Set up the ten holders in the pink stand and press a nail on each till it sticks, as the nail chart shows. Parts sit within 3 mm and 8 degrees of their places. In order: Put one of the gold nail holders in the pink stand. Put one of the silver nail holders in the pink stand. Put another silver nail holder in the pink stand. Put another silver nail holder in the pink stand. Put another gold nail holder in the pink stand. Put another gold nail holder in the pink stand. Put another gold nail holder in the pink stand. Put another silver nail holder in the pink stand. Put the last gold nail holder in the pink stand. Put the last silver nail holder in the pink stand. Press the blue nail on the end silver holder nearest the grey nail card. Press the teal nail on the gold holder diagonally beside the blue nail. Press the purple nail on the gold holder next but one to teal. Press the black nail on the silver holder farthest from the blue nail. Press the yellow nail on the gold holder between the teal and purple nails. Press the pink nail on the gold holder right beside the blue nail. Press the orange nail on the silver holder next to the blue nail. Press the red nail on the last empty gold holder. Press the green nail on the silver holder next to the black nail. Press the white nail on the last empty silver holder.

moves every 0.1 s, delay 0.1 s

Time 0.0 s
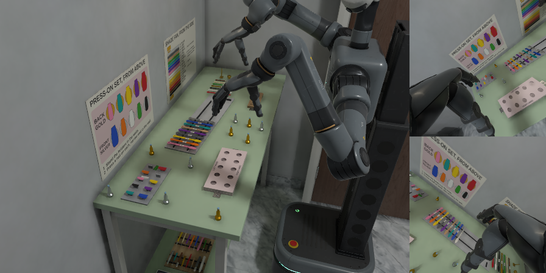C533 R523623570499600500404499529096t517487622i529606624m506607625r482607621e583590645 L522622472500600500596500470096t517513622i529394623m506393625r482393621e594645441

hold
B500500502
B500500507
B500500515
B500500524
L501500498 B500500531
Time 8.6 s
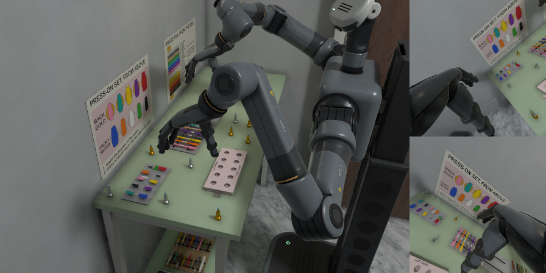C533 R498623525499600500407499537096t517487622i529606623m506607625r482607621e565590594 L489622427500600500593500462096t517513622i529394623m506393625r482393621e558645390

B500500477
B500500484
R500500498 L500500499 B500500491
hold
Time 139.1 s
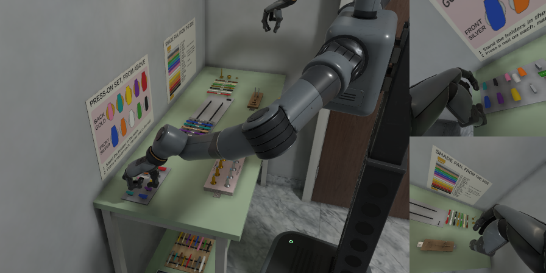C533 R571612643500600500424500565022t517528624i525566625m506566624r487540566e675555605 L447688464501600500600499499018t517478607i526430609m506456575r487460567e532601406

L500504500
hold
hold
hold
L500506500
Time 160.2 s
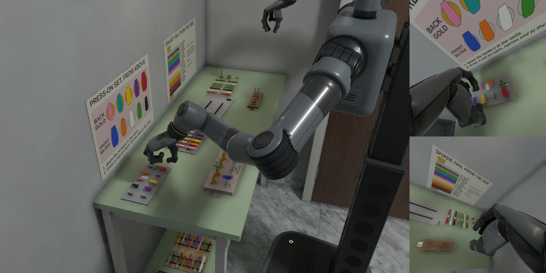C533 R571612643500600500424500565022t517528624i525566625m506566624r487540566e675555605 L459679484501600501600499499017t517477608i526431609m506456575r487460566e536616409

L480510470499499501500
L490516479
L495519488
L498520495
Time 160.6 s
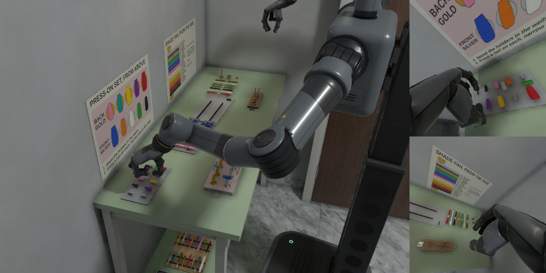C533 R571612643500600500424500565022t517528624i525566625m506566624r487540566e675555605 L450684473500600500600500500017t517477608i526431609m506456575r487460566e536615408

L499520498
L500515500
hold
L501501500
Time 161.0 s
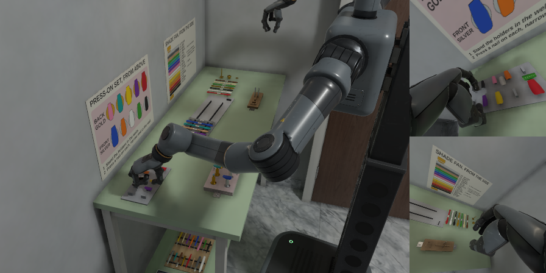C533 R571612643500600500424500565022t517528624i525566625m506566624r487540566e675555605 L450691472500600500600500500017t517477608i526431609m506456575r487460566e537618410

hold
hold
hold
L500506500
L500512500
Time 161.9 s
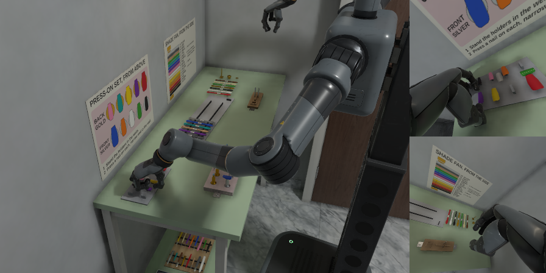C533 R571612643500600500424500565022t517528624i525566625m506566624r487540566e675555605 L450696472500600500600500500017t517477608i526431609m506456575r487460566e538621412

hold
hold
Lt500495500i499505500
hold
Li499505500
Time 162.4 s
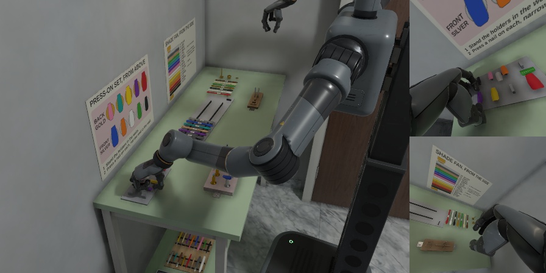C533 R571612643500600500424500565022t517528624i525566625m506566624r487540566e675555605 L450696472500600500600500500013t517474608i526433609m506456575r487460566e538622412

Lt500498500i499505500
Lt500502499i500501499
Li500501499m500500498r500500499
Lt501499499i500502499r500500498
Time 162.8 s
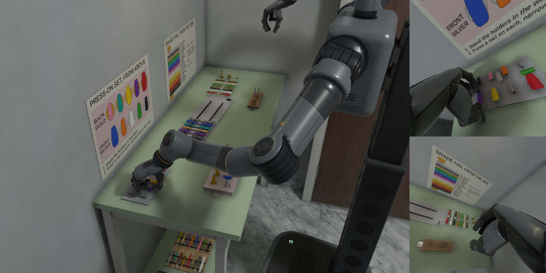C533 R571612643500600500424500565022t517528624i525566625m506566624r487540566e675555605 L450696472500600500600500500011t517474608i525436609m506456575r487460566e538622412

Lm500500497r500500497
hold
Li500502499
hold
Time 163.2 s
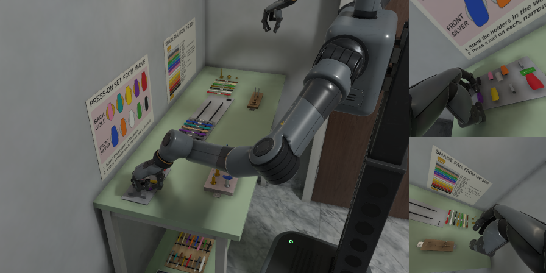C533 R571612643500600500424500565022t517528624i525566625m506566624r487540566e675555605 L450696472500600500600500500010t518473608i525436609m506456572r487460564e538622412

hold
L500498500t500499499
L500494500
L500488500
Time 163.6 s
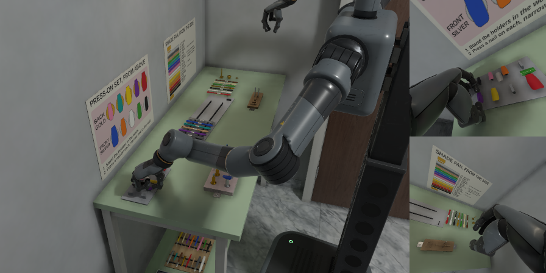C533 R571612643500600500424500565022t517528624i525566625m506566624r487540566e675555605 L450696472500600500600500500010t517473608i525436609m506456571r487460563e538621412

L500482500e497488494
L501476501
L503472504
L508475511
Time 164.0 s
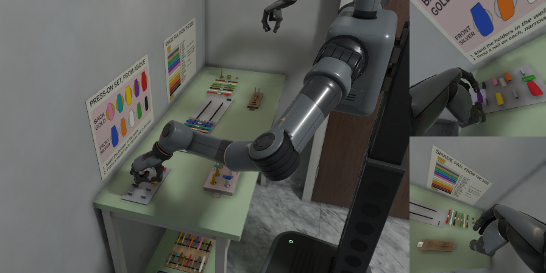C533 R571612643500600500424500565022t517528624i525566625m506566624r487540566e675555605 L450687473500600500600500500010t517473607i525436609m506456571r487460563e537617409

L514480519
L521486530500499500500
L528491540e495511512
L537496546e495516516
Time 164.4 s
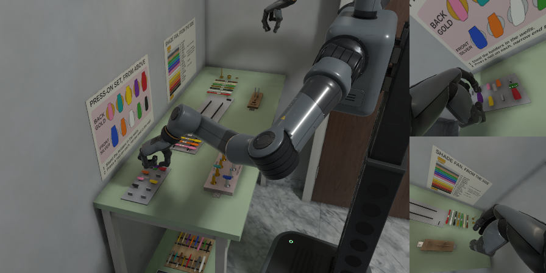C533 R571612643500600500424500565022t517528624i525566625m506566624r487540566e675555605 L458679483500600500600500501010t517473607i525436609m506456571r487460563e536616409

L544499547e497521518
L552500542e501522517
L557499536e505521514
L562500527500499499500e509520511
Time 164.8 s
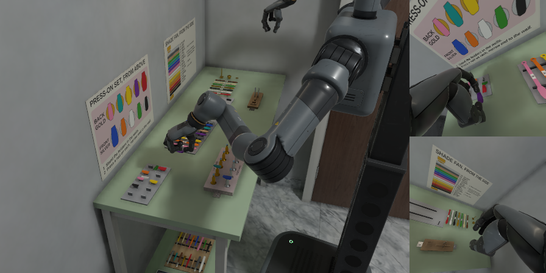C533 R571612643500600500424500565022t517528624i525566625m506566624r487540566e675555605 L479678502499600500600501501010t517473607i525436609m506456571r487460563e535624416

L562501520e511519509
L556501515e511516507
L547502511
L536504507
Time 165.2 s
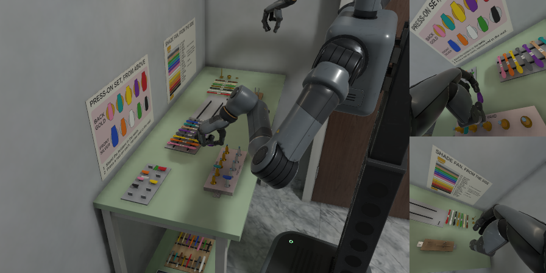C533 R571612643500600500424500565022t517528624i525566625m506566624r487540566e675555605 L504678510500600500600500502010t517473607i525436609m506456571r487460563e540632420

L526506505
L515510503
L507513501
L502510500
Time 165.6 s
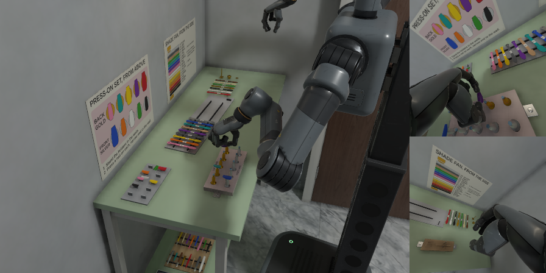C533 R571612643500600500424500565022t517528624i525566625m506566624r487540566e675555605 L514682512500600500600500502010t517473607i525436609m506456571r487460563e544637422

L500504500
hold
hold
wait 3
L499501500500508501500
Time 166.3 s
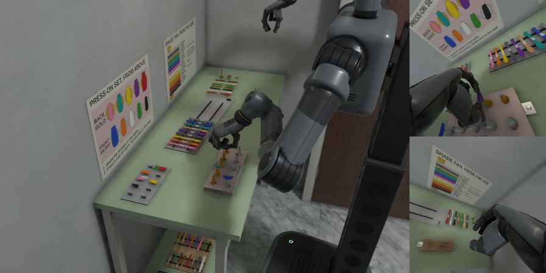C533 R571612643500600500424500565022t517528624i525566625m506566624r487540566e675555605 L514684512500600500600500502010t517473607i525436609m506456571r487460563e544637422

L499503500500514502500
L500504500500510501500
L500506500e497495497
L500506500e498498499
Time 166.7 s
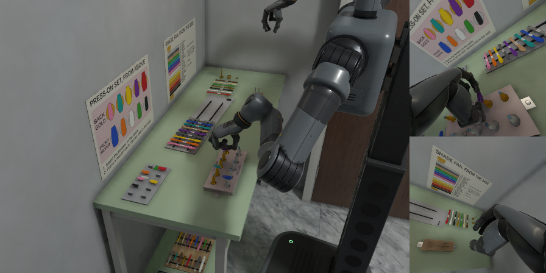C533 R571612643500600500424500565022t517528624i525566625m506566624r487540566e675555605 L514685512499600500599501489010t517473607i525436609m506456571r487460563e543634419

L500505500
L500505500
L500505500
hold
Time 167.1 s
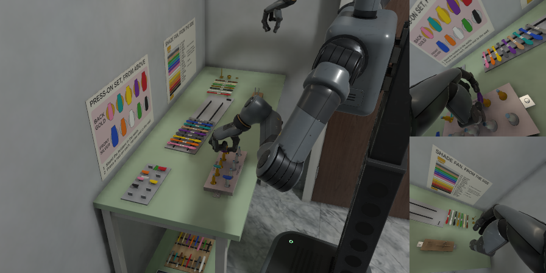C533 R571612643500600500424500565022t517528624i525566625m506566624r487540566e675555605 L514687512499600500599501489010t517473607i525436609m506456571r487460563e543634419

hold
L500500500
L500499500
L500497500
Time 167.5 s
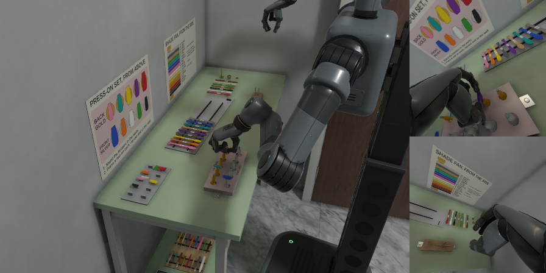C533 R571612643500600500424500565022t517528624i525566625m506566624r487540566e675555605 L514688512499600500599501489010t517473607i525436609m506456571r487460563e543634419

L500495499
L500496499
hold
hold
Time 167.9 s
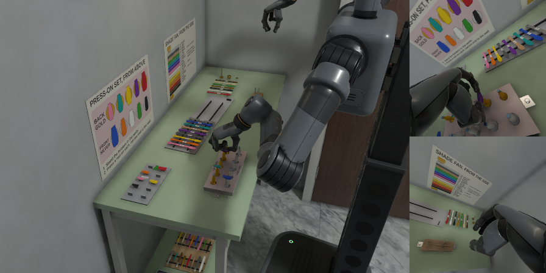C533 R571612643500600500424500565022t517528624i525566625m506566624r487540566e675555605 L514686512499600500599501489010t517473607i525436609m506456571r487460563e543634419

hold
hold
L500499500
L500498500
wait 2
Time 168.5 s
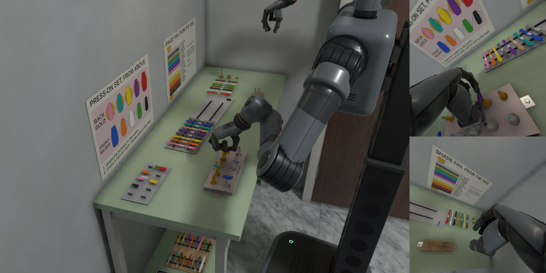C533 R571612643500600500424500565022t517528624i525566625m506566624r487540566e675555605 L514686512499600500599501489010t517473607i525436609m506456571r487460563e543634419

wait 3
L501501500501501500500
L501502500502502500500
L500504500
L500505500
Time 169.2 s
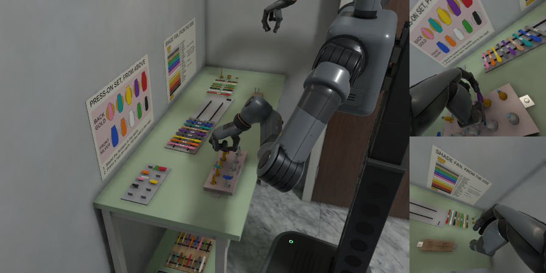C533 R571612643500600500424500565022t517528624i525566625m506566624r487540566e675555605 L514686512499600501599501487010t517473607i525436609m506456571r487460563e543633418

L500505500
L500504500
L500503500
hold
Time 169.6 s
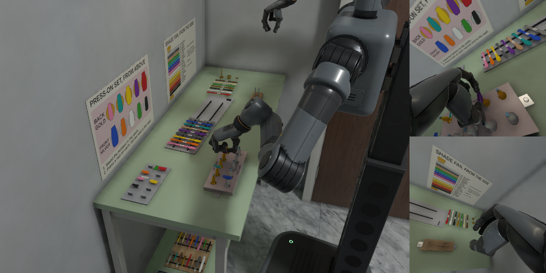C533 R571612643500600500424500565022t517528624i525566625m506566624r487540566e675554605 L514688512499600502599502487010t517473607i525436609m506456571r487460563e544633418

L500501500
L500499500
L500498500
L500496500
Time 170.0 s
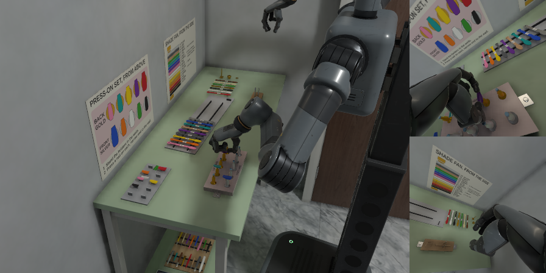C533 R571612643500600500424500565022t517528624i525566625m506566624r487540566e675555605 L514688512499600502599501487010t517473607i525436609m506456571r487460563e544634418

hold
hold
hold
hold
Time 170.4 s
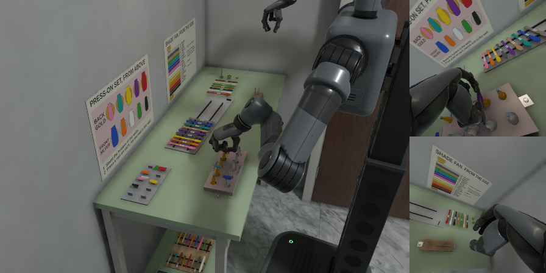C533 R571612643500600500424500565022t517528624i525566625m506566624r487540566e675555605 L514687512499600502599501487010t517473607i525436609m506456571r487460563e544633418

hold
L500502500
L500504500
hold
hold
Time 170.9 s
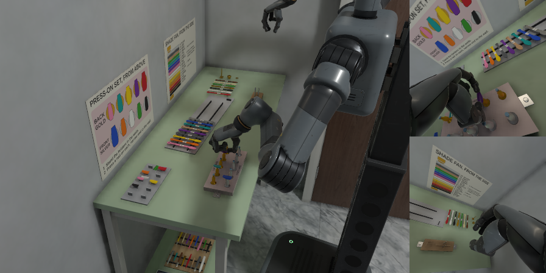C533 R571612643500600500424500565022t517528624i525566625m506566624r487540566e675555605 L514688513499600502599501487010t517473607i525436609m506456571r487460563e544634418

hold
Li500501500
Lt500501500i500499500
Lt500502500i500498500
Lt500503500i500497500
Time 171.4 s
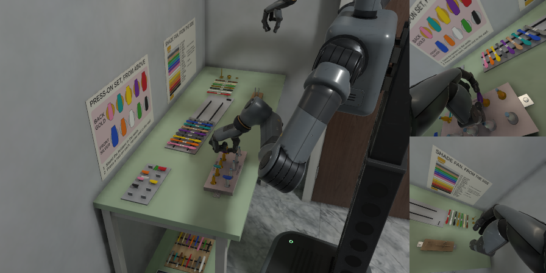C533 R571612643500600500424500565022t517528624i525566625m506566624r487540566e675555605 L514688512499600502599501487011t517474607i526436609m506456571r487460563e544634418

Lt500504500i500495500
Lt500502500m500500502r500500502
Lm500500503
L500498500r500500502
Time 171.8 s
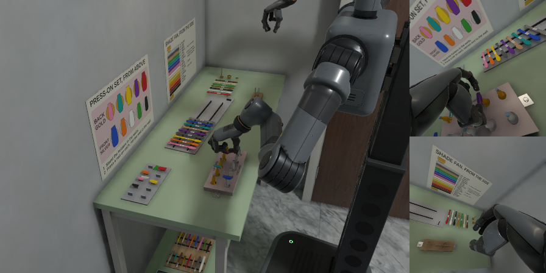C533 R571612643500600500424500565022t517528624i525566625m506566624r487540566e675555605 L514688512499600501599501487017t517477607i526431609m506457572r487460564e544634418

L500490500r500500502
L498481499e494494499
L489480499m500500501
L478485498
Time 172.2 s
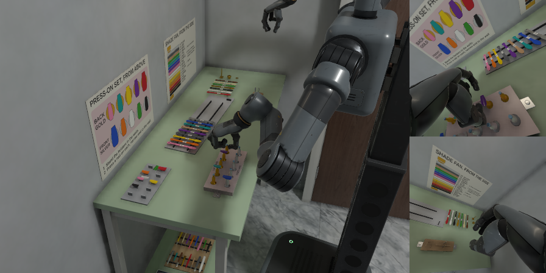C533 R571612643500600500424500565022t517528624i525566625m506566624r487540566e675555605 L513682512499600502599502487017t517477607i526431609m506456574r487460567e543632417

L467491498
L457495497
L447498495499499500500e484487502
L440499493e482486504
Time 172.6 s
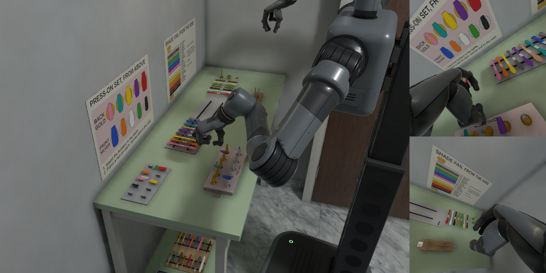C533 R571612643500600500424500565022t517528624i525566625m506566624r487540566e675555605 L497679511499600501599501487017t517477607i526431609m506457575r487460567e538628417

L437499490500499500500e485487504
L437500485e487487503
L439500478
L442500471500499500500
